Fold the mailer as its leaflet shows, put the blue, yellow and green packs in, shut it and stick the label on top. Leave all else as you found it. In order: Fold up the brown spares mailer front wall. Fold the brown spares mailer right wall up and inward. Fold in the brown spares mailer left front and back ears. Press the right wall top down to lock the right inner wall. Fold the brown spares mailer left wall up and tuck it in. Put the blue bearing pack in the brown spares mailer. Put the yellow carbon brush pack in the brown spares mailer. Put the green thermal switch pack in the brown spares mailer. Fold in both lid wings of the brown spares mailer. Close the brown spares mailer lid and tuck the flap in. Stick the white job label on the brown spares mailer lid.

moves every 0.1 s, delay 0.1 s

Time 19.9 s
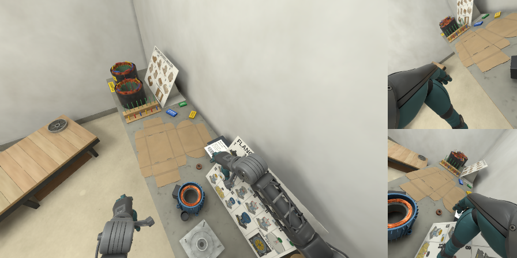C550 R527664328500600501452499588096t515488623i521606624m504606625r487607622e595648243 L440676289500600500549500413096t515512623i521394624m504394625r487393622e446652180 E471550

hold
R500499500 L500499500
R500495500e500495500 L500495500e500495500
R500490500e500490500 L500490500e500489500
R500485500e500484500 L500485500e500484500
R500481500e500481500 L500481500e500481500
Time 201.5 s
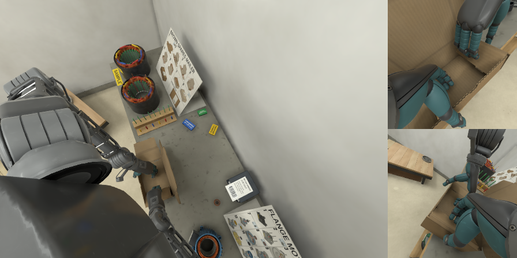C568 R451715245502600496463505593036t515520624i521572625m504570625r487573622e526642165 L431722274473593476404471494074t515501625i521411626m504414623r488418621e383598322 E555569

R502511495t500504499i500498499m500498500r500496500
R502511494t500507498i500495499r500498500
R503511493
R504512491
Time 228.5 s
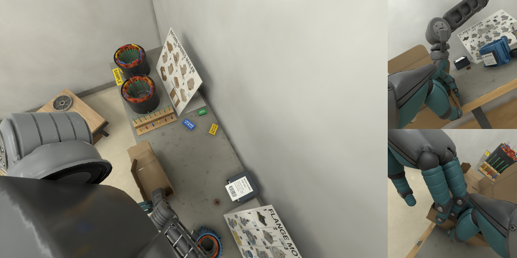C568 R455724242510598481453521586005t514534624i522553624m504554623r488555620e526642172 L440713231549587508420548463052t515485625i521421625m504416624r487420622e375616274 E555569

Lm500507502
Lm500508502
Lm500509502
Lm500510503
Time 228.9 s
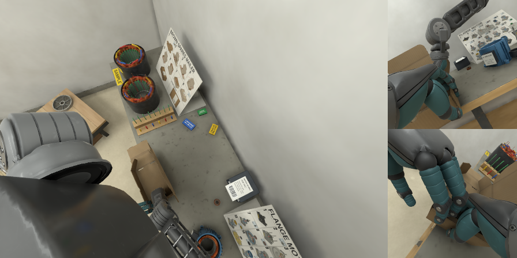C568 R455724242510598482453521586005t514534624i522553624m504554623r488555620e526642172 L440713231549587509421549463052t515485625i521421625m504416624r487420622e375617273 E555569

Lm500511503
Lm500511502
Lm500512502
Rt503520493i498491497m500498499
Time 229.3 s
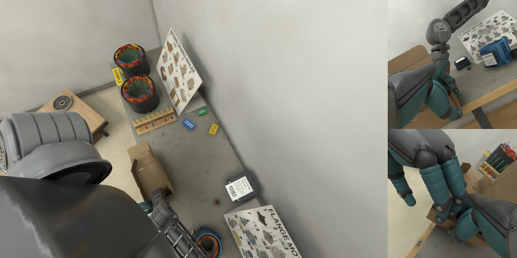C568 R455724242510598482453521586005t514534624i522553624m504554623r488555620e526642172 L440713231549587509421549463051t515485625i521421625m504417625r487420622e375617273 E555569

Lm501512501
Lm501513500
hold
Rt504523491i500488495m500496498 L502509501m500513500
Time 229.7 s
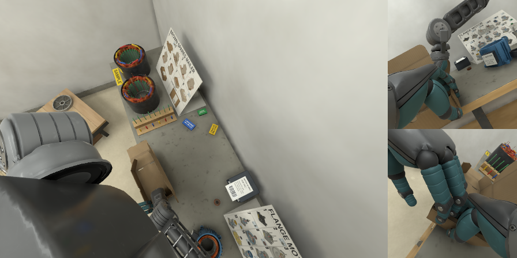C568 R455724242510598481453521585005t513534624i520553625m504555623r488555620e526642172 L440713232549586509421549463051t515485625i521421625m504418626r487420622e375617273 E555569

Rt505529487i500485493m500494497r500499500 L502502501m500513500
Rt505530487i499484493 L502494501m500514500
Rt504531486i497482492m501492496r500498500 L501486500
Rt503526490i498486494m501494497 L498479501t500495500i500505500m500512498r500505500
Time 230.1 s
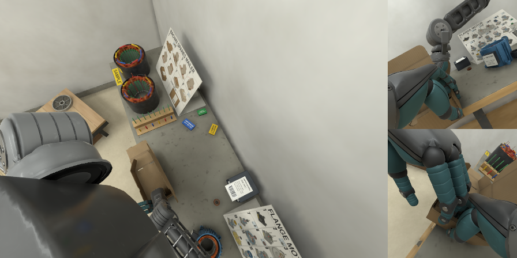C568 R455724242509598482453521586004t513535623i520553625m504554623r488555621e526642172 L441711232548587508420547463046t515485625i521421625m504428626r487420622e374616275 E555569

R502502498501498500500t502510497i501494498m500498499r500499500 L492480516497503503500m500501499
R501499498503496502500t500499500i500501500m499501500r500501500 L486486534495506505500i500505500m500497500r500505500
R501497500504495502500t500497500i501503500m499503500r500504500 L482491546495507506500t500495500i500505500r500506500e495473556
R501495502504495502500t500496500i501504500m500505500r500506500 L482491547495507506500t500498500i500501500m500498500
